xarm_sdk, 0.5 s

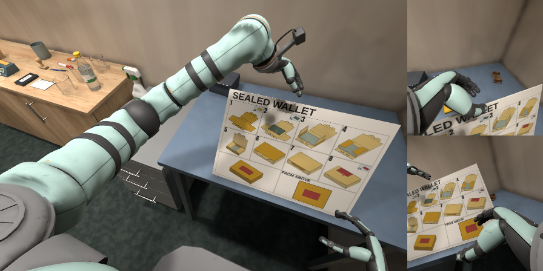R 342 -191 888, 38 84 -40, 92 -40 1, 70, tips 13 -2 104, 18 81 105, 3 81 105. L 579 -27 1082, -17 -71 -68, -97 -1 26, 26, tips 13 -20 104, 18 -58 105, 4 -58 105. Base. Head 23 45. Camera 115 30 1397, 58 27 -77, 39 -92 -4
right.set_servo_cartesian([341.7, -190.7, 888.1, 177.9, -66.6, 68.2])
right.set_gripper_position(738)
right.move_thumb(12.7, -1.9, 104.3)
right.move_index(17.6, 80.6, 105.2)
right.move_middle(3.4, 80.8, 105.1)
left.set_servo_cartesian([578.7, -26.9, 1081.7, 159.5, -43.0, -74.9])
left.set_gripper_position(272)
left.move_thumb(12.5, -20.1, 104.1)
left.move_index(18.0, -58.4, 105.2)
left.move_middle(3.8, -58.5, 105.2)
base.move(0.0, 0.0, 0.0)
head.move(22.9, 45.5)

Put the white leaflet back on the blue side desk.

right.set_servo_cartesian([341.3, -189.5, 888.4, 178.0, -66.6, 68.0])
right.set_gripper_position(740)
right.move_thumb(12.9, -2.1, 104.2)
right.move_index(17.6, 80.8, 105.2)
right.move_middle(3.4, 81.1, 105.1)
left.set_servo_cartesian([561.8, 55.9, 1122.8, 159.4, -43.0, -74.9])
left.move_thumb(13.2, -19.9, 103.8)
left.move_index(18.0, -58.0, 105.5)
left.move_middle(4.7, -57.7, 104.9)
head.move(22.8, 45.5)
